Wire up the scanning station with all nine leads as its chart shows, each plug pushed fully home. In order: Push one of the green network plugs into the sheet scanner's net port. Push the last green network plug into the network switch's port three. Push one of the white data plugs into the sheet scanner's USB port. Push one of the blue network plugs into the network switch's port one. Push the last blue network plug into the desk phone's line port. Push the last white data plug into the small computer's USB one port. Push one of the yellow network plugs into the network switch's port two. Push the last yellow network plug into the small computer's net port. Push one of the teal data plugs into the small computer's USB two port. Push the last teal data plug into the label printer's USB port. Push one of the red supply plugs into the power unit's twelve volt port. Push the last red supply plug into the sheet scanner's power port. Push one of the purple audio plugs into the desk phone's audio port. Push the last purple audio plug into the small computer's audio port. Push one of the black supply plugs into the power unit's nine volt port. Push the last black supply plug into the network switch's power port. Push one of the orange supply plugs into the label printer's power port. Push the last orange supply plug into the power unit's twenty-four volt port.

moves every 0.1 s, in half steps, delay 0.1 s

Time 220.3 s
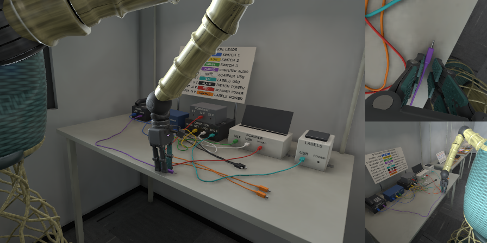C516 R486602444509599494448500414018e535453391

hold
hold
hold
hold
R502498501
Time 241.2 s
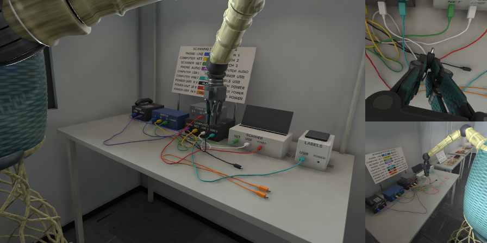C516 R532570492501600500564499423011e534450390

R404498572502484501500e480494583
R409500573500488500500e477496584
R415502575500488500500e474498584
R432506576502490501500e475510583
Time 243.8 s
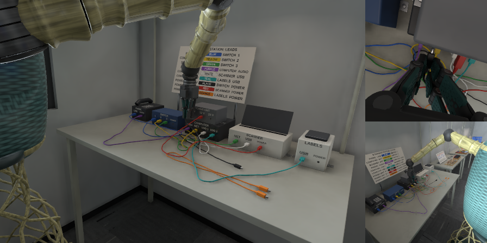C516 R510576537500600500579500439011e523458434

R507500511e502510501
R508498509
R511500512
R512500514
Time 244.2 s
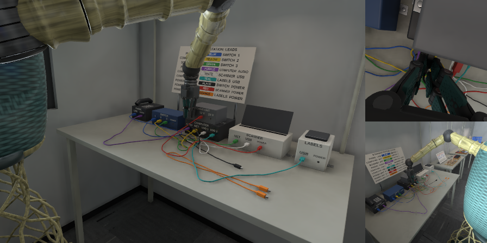C516 R512576538500600500579500439011e523460434

R512502514
R510502513
hold
R503502502
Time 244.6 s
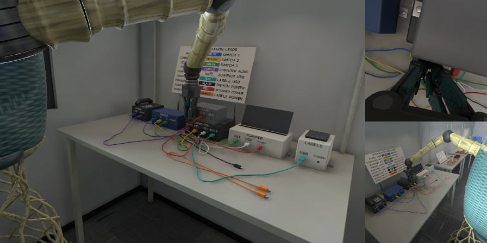C516 R513576540500600500579500439011e522460436

R500502500
hold
R500500500
hold
hold
R500500500500500500525
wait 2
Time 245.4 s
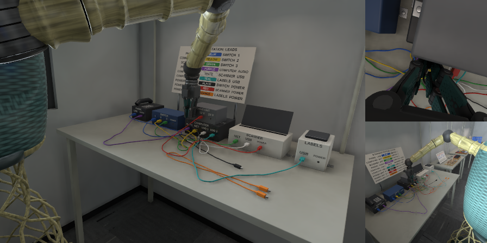C516 R513576539500600500579500439011e522460435

hold
hold
hold
hold
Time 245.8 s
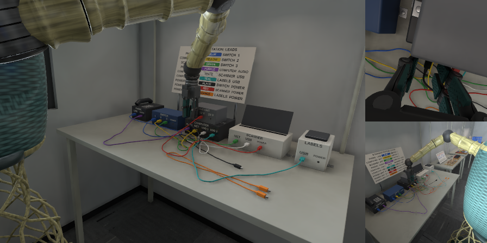C516 R513576539500600500579500439036e522460435

hold
R498494499
R498482499
R496468492500502500500
R491458475500504500500e507472472
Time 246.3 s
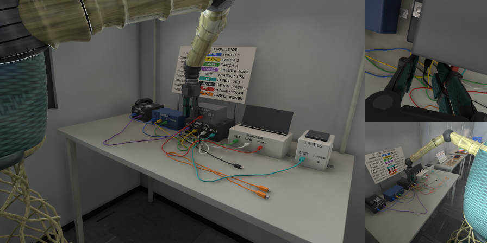C516 R513574539500600500579500439036e522459435

R499462450500516500500e513468454
R520474427500534500500e518464435
R538488410499550502500e521466422
R550496402499560502500e523472416
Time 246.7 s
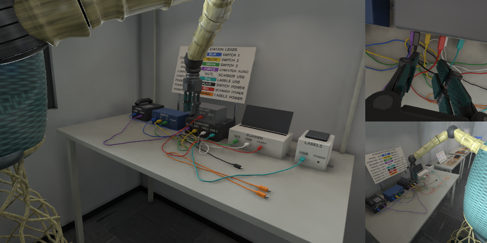C516 R515567527501600501567500426036e525451425

R555502395499564502500e521474412
R555504395499562502500e518478412
R557504397500562500500e516482413
R555504398498564499500e513482413
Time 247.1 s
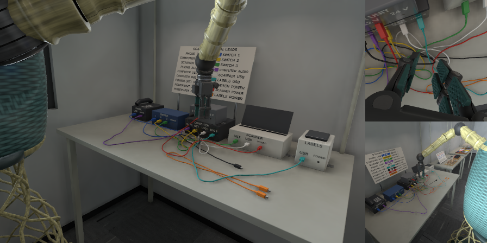C516 R526567505500600501526501403036e529445406

R555504398499564502500e509484415
R555502398499562502500e506486415
R557502397497562500500e504490414
R555502398497564500500e502492414
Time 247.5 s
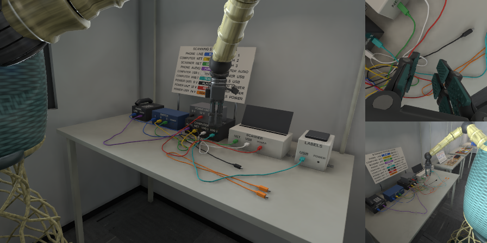C516 R538568483500600501479501402036e532442386

R556508401500562500500e499496418
R553514404500558500500e498500425
R546526416498550499500e500506442
R535540436497540500500e505514465
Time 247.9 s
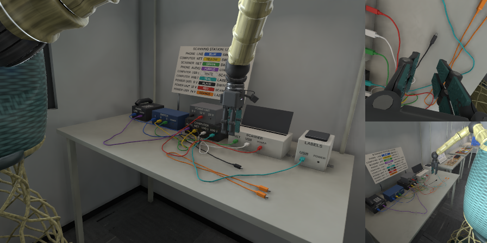C516 R550571461500600501438501421036e532441368

R521550461497526500500e507520491
R509554482498512499500
R501542496
R499528502
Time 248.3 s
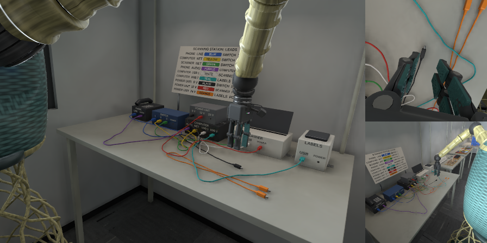C516 R554582454500600500426500433036e533445364

R499514502
hold
hold
hold
hold
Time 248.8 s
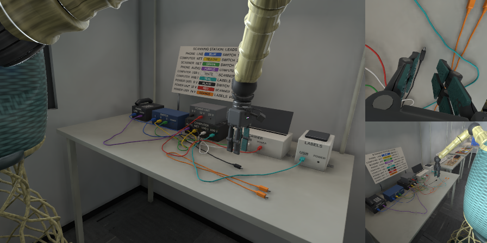C516 R554585454500600500426500432036e534447367

hold
R498498503
hold
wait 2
R499510504500500500494
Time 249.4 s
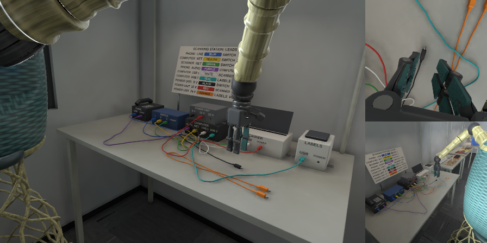C516 R554584454500600500426500432036e534447367

R497524510e508516516
R498542516e510524529
R498550519e510528539
R498548516
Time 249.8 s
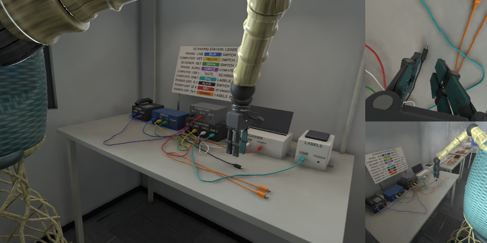C516 R553589456500600500426500432030e535449371

R498540509
R498532503
R497528500
R497524500
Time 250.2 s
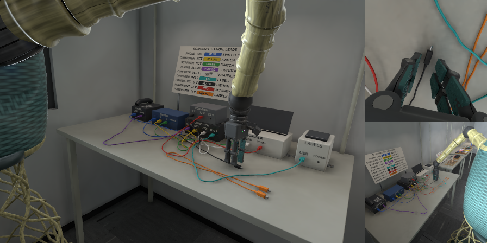C516 R553599458500600500426500432030e537454377

R499518502e506518502
R500508500e504512498
hold
hold
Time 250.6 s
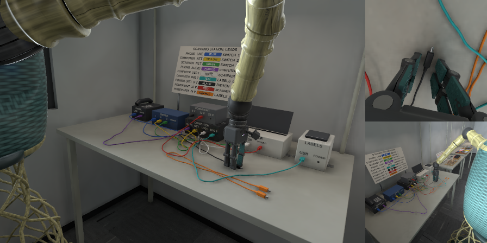C516 R553602458500600500426500432030e537456379

R500504500500500500470
hold
hold
hold
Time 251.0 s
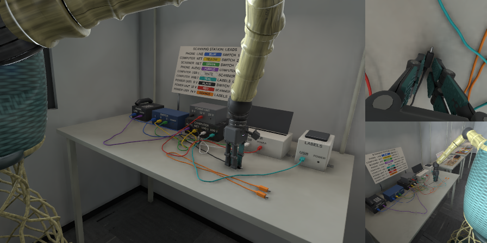C516 R553602458500600500426500432011e537457379

R500496500
R500482500
R500456500
R498424499e489462463
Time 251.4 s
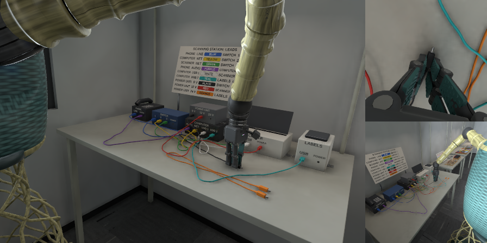C516 R553601458500600500426500432011e537456378

R494398501500498500500e483452454
R493384502e479446453
R474394517497486500500e480450471
R440418540497468500500e483460502
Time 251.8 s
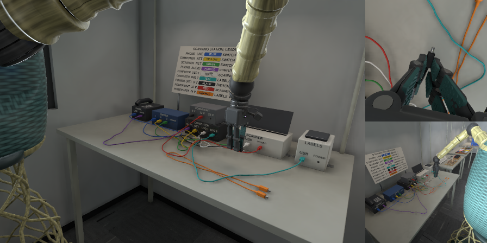C516 R553582458501600501427501432011e534446369

R413452558497454500500e487468536
R400478568500446500500e491478557
R393494571500444500500e494488569
R394498569500444500500e494494575
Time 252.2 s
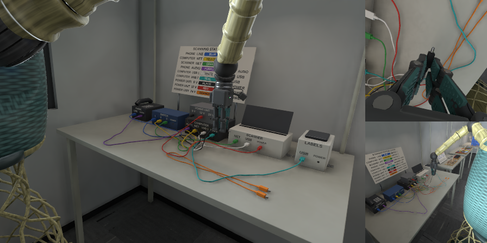C516 R536570469501600500451500413011e531438375

R394500569499442502500e492496578
R394500569500442503500e489498581
R394502572502444501500e487500584
R399500576502444501500e484502587
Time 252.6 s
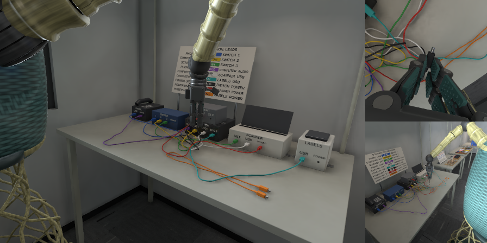C516 R514570484500600499492499400011e528437392

R404500582502446501500e481508592
R411500590502448501500e478514595
R420500597500448500500e476522598
R428500601500450500500e473524596
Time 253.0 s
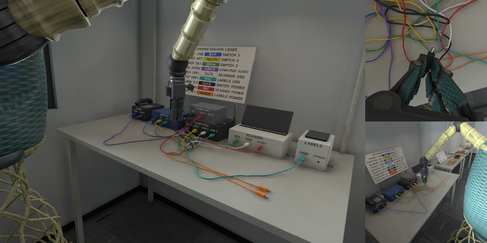C516 R494569502501600500532500405011e524438413

R435500607502454501500e469528593
R441500609502456501500e469532590
R451508604502458501500e470538586
R460516599503464500500e469542580
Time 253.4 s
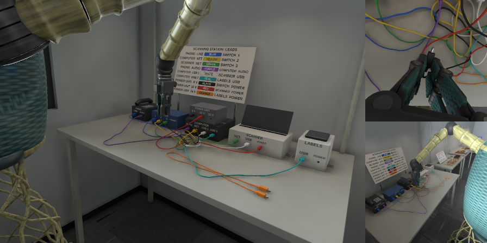C516 R480570524500600499563499423011e517444434

R477528584503474500500e475548567
R496540569503482500500e483552553
R512548553503490500500
R523550539
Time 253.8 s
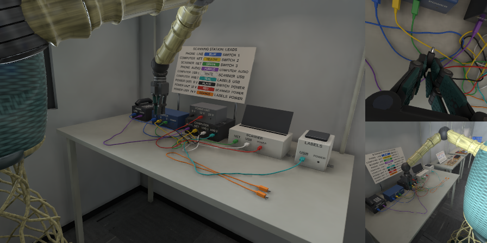C516 R474575543500600499578500438011e512454449

R526552531
R526550531e497548523
R525550530e497546520
R524548527e496542518
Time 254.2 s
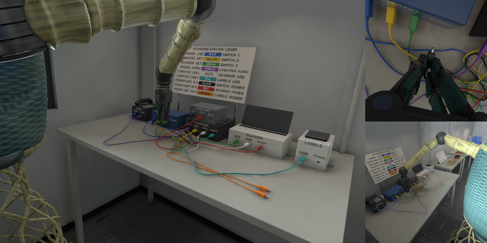C516 R479586551500600500580500440011e510464455

R518538522e495534516
R513526516e496524512
R507514508
hold
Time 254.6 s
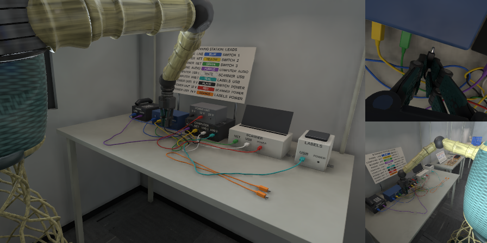C516 R483595556500600500579500439011e509472459

hold
hold
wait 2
R503500500
hold
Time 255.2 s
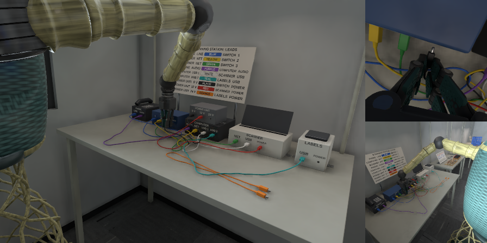C516 R483595556500600500579500439011e509472459

R500500500
hold
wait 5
R502500501
R502500504
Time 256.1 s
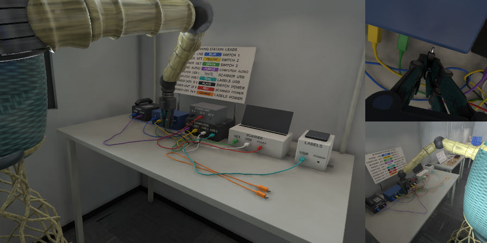C516 R483595556500600500579500439011e509472459

R503500505
R505500507
R505500509
R507500511
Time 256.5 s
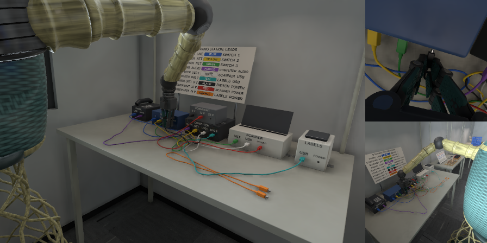C516 R484596557500600500579500439011e509473459

R508498512
R513502513
R512502514
R512502514
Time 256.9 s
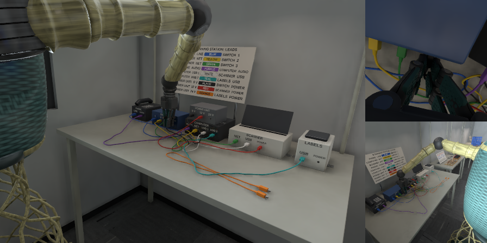C516 R485595559500600500580500439011e508474460

R511502512
hold
R505502504
R503502500
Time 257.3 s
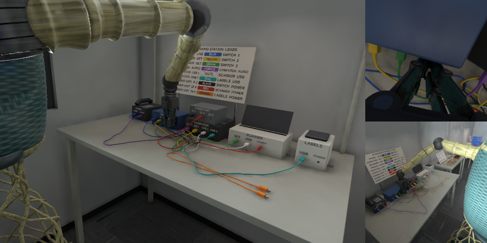C516 R486595560500600500580500439011e508475461

R501502498
hold
hold
R500502500500502500525
Re503508500
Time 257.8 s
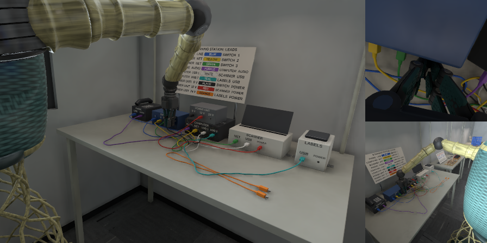C516 R486595560500600500580500440011e508474461

hold
hold
R500498500
hold
